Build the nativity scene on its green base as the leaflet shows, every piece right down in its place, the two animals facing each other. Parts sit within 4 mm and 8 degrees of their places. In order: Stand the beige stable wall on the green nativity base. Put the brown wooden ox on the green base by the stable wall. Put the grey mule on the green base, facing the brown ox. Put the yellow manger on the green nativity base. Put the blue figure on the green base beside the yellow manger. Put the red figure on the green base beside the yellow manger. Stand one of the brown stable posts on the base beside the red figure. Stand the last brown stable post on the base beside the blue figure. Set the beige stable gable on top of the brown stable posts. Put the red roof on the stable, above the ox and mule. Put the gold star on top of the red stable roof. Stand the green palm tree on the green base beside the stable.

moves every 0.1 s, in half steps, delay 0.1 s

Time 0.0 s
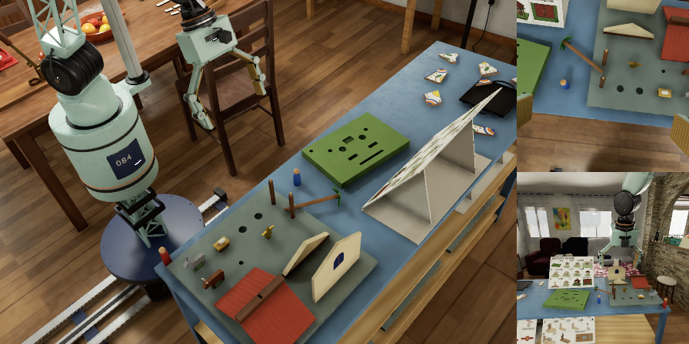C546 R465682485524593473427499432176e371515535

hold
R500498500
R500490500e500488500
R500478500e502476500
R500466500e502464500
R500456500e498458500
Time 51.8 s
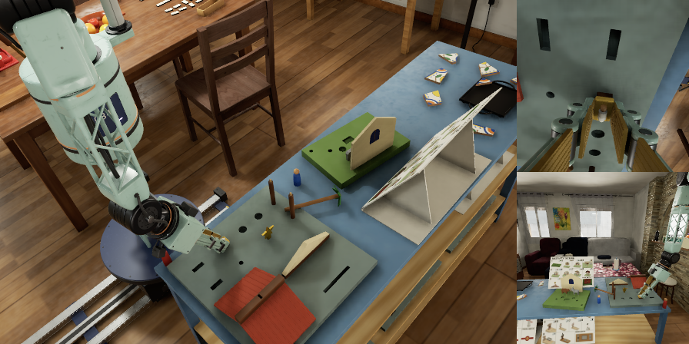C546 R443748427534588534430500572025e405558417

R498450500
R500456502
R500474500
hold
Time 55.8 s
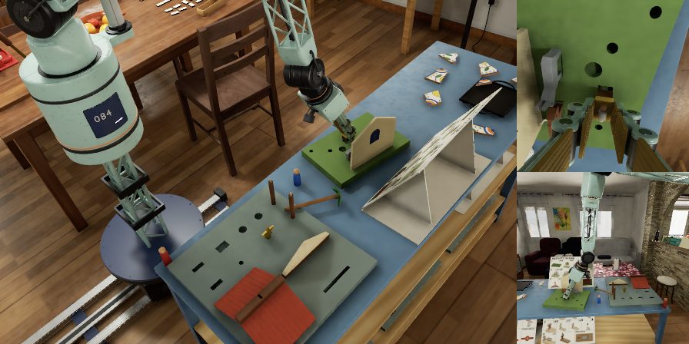C546 R545744526539588527443499582025e479557511

R500510500
R500508500
R502508500
R500508500
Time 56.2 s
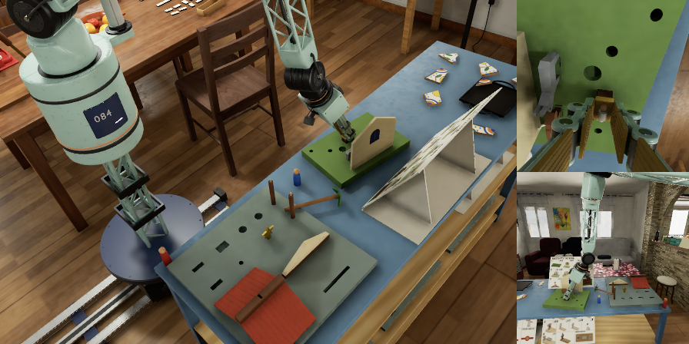C546 R545746526539588528443499582025e479559511

hold
hold
hold
R500506500
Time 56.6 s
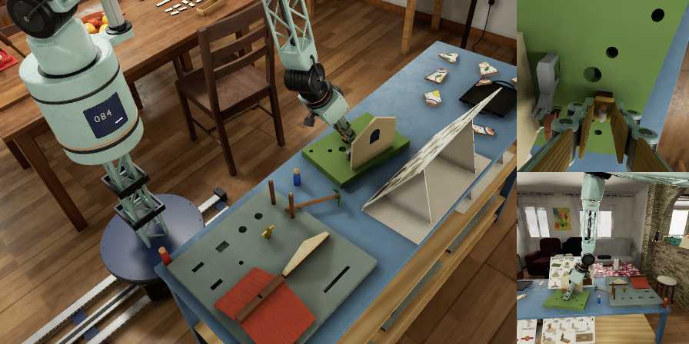C546 R545747526539588528443499582025e480559511

R500510500
hold
hold
R500504500
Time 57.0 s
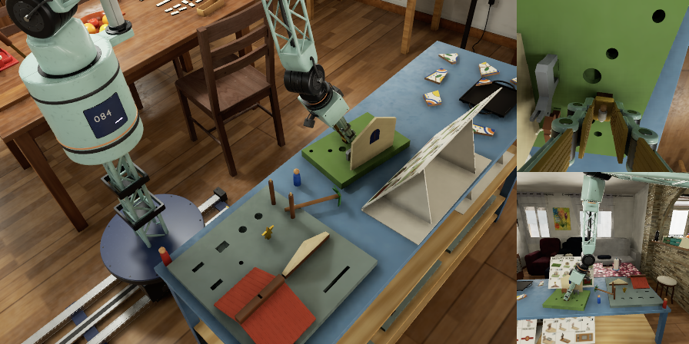C546 R545748526539588528443499582025e480560511

hold
R500504500500500500518
hold
hold
R500500500
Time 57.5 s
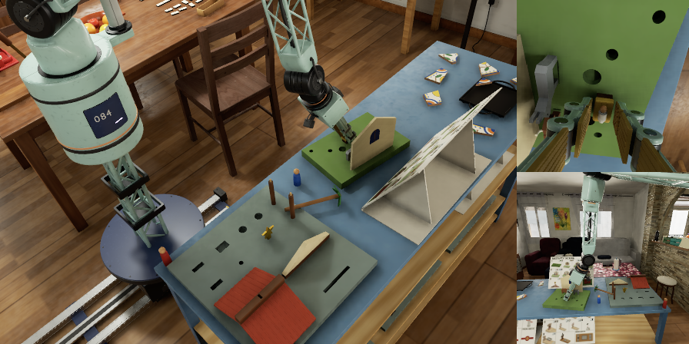C546 R545748526539588528443499582043e480561511

R498496500
R492484496
R487466489
R475444481
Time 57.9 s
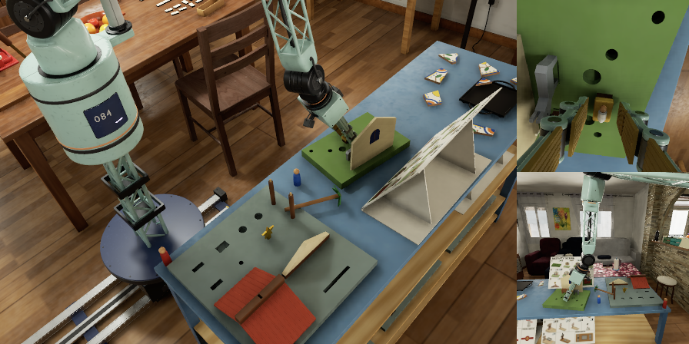C546 R544745525539588527443500582043e479557510

R463432474502502500500
R438442458502508500500
R415464441502514500500
R402486432504520496500
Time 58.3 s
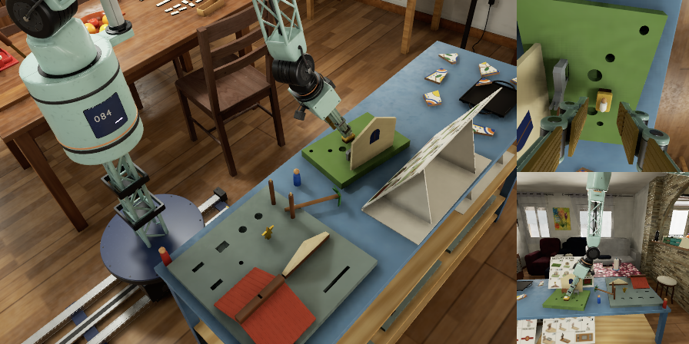C546 R535734518541587526447500585043e470545504

R398496430504526494500
R392504428504532494500
R392506426504534494500
R392506424502534494500
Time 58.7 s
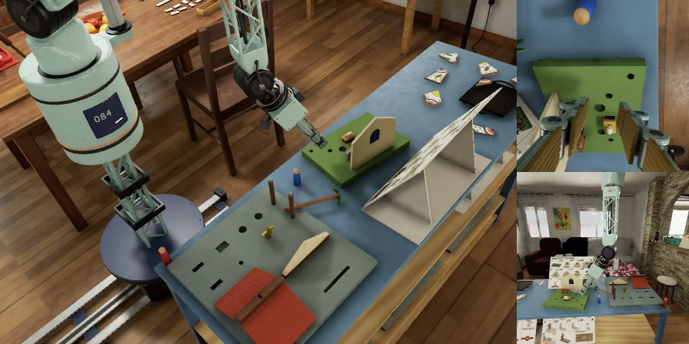C546 R514733504550584519464500593043e464544489

R396506426502530496500
R412512435500524498500
R433520446500516498500
R466528468
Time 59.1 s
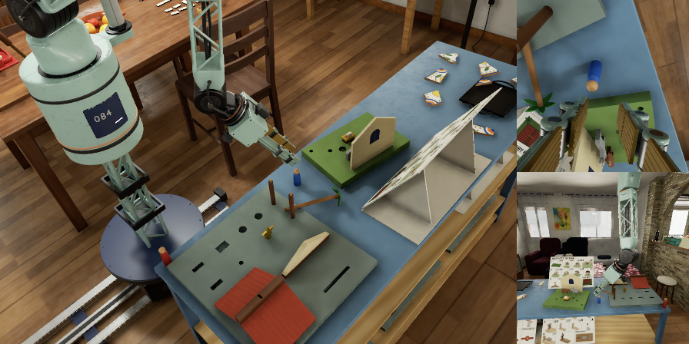C546 R494734490556582510483499599043e458548473

R493528486
R508518496
hold
hold
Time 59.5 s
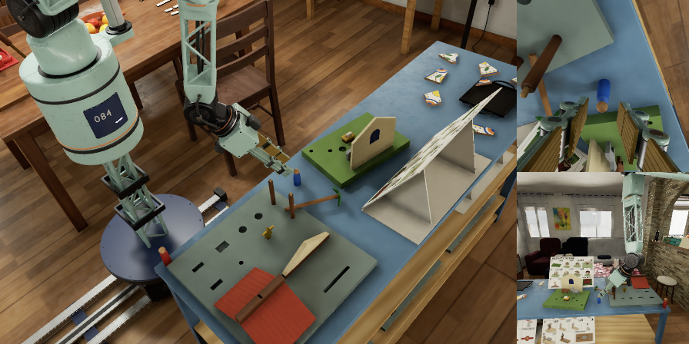C546 R493738487557582509484499599043e458552470

hold
R500502500
hold
R500502500
hold
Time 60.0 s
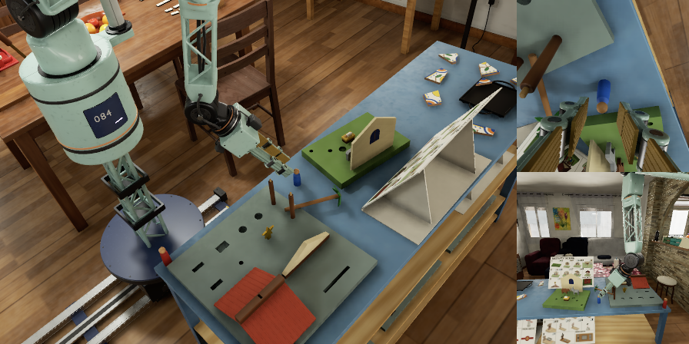C546 R492738487556582509485500599043e459552470

hold
hold
R512516503
R524530503
R532542506
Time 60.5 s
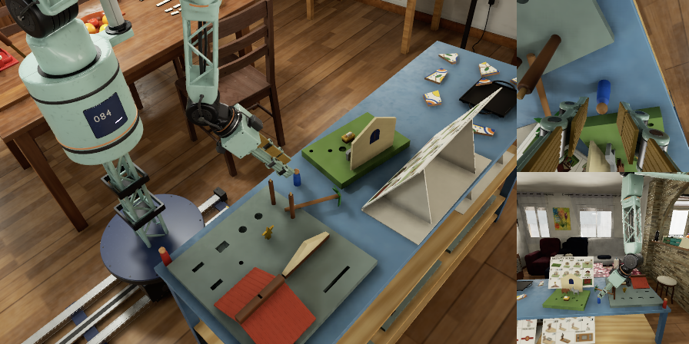C546 R496743487556582509485499599043e461555471

R532542504
R526534505498502498500
R520526503
R508512500
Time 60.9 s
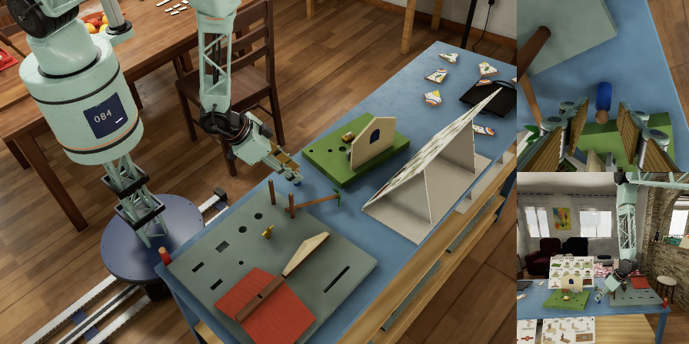C546 R500749488557582509485500599043e466563473

hold
R500500500500500500500
hold
R500500500500500500460
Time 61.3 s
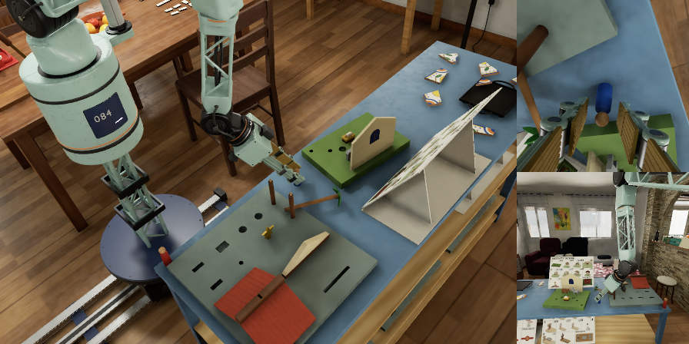C546 R500749488557582509485500599043e466563473

R500500500500500500460
R500500500500500500460
R502500500500500500460
hold
